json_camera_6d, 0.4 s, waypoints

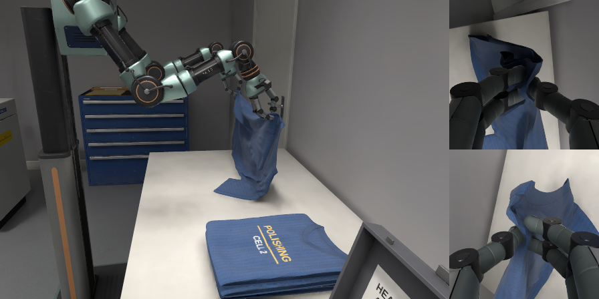R 159 -120 1111, 46 81 35, -77 57 -31, 0, tips 0 -7 145, 12 7 146, -12 7 146. L 61 -295 1653, 45 82 35, 89 -40 -22, 0, tips 0 8 145, 12 -5 146, -12 -5 146. Base. Camera 559, 2 -95 -31
{"right": {"position": [0.159, -0.120, 1.111], "rotation": [0.450, 0.130, -0.884, -0.766, 0.566, -0.306], "gripper": 0.000, "thumb": [0.000, -0.007, 0.145], "index": [0.012, 0.007, 0.146], "middle": [-0.012, 0.007, 0.146]}, "left": {"position": [0.061, -0.295, 1.653], "rotation": [0.045, -0.413, 0.909, 0.891, -0.395, -0.223], "gripper": 0.000, "thumb": [0.000, 0.008, 0.145], "index": [0.012, -0.005, 0.146], "middle": [-0.012, -0.005, 0.146]}, "base": [0.000, 0.000, 0.000]}

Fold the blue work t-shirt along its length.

{"right": {"position": [0.182, -0.093, 1.124], "rotation": [0.431, 0.130, -0.893, -0.760, 0.586, -0.282], "gripper": 0.000, "thumb": [0.000, 0.020, 0.128], "index": [0.012, -0.012, 0.135], "middle": [-0.012, -0.014, 0.135]}, "left": {"position": [0.089, -0.270, 1.666], "rotation": [0.020, -0.413, 0.911, 0.875, -0.434, -0.216], "gripper": 0.000, "thumb": [0.000, -0.020, 0.128], "index": [0.012, 0.016, 0.135], "middle": [-0.012, 0.016, 0.135]}, "base": [0.000, 0.000, 0.000]}
